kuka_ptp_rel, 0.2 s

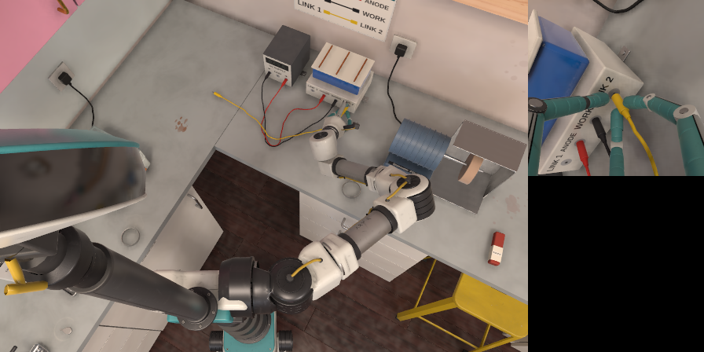R joints 82 58 -123 100 4 -58 -62, 714 -422 953, 77 -35 -54, -48 23 -84, 15, tips 0 -16 199, 9 11 203, -10 7 203. Torso joints 451. Base. Camera -95 -224 2282, 38 7 -92, 0 -100 -8

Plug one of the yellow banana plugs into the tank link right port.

PTP_REL {A1 0.01, A2 -0.07, A3 0.04, A4 -0.19, A5 0.09, A6 0.13, A7 -0.06}
GRIP(12.6)
